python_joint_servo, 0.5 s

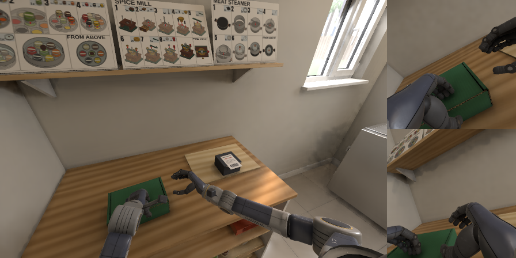R joints 62 55 -107 81 34 20 77, 586 -110 138, 32 88 -35, 89 -15 44, 50, tips 15 14 124, 21 79 125, 4 79 125, -13 80 122, -28 81 109. L joints -18 21 -8 95 -13 -70 35, 552 17 90, 19 -19 -96, -98 -9 -18, 51, tips 15 -14 124, 21 -79 125, 4 -80 126, -12 -80 122, -27 -82 109. Torso joints 644. Base. Camera 119 -32 673, 83 -29 -48, -33 -94 0
right.servo_j([1.077, 0.965, -1.868, 1.410, 0.587, 0.344, 1.343])
right.gripper.move(0.050)
right.move_thumb(0.015, 0.014, 0.124)
right.move_index(0.021, 0.079, 0.125)
right.move_middle(0.004, 0.079, 0.125)
right.move_ring(-0.013, 0.080, 0.122)
right.move_little(-0.028, 0.081, 0.109)
left.servo_j([-0.322, 0.373, -0.145, 1.655, -0.218, -1.217, 0.608])
left.gripper.move(0.051)
left.move_thumb(0.015, -0.014, 0.124)
left.move_index(0.021, -0.079, 0.125)
left.move_middle(0.004, -0.080, 0.126)
left.move_ring(-0.012, -0.080, 0.122)
left.move_little(-0.027, -0.082, 0.109)
torso.move(0.644)
base.move(0.000, 0.000, 0.000)

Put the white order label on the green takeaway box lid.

right.servo_j([1.225, 1.010, -1.909, 1.399, 0.525, 0.398, 1.291])
right.gripper.move(0.030)
right.move_thumb(0.015, 0.023, 0.125)
right.move_index(0.021, 0.068, 0.125)
right.move_middle(0.004, 0.068, 0.125)
right.move_ring(-0.012, 0.067, 0.122)
right.move_little(-0.028, 0.070, 0.109)
left.servo_j([-0.246, 0.482, -0.116, 1.674, -0.066, -1.354, 0.397])
left.gripper.move(0.034)
left.move_thumb(0.015, -0.024, 0.124)
left.move_index(0.021, -0.069, 0.125)
left.move_middle(0.004, -0.072, 0.125)
left.move_ring(-0.012, -0.070, 0.122)
left.move_little(-0.027, -0.072, 0.109)
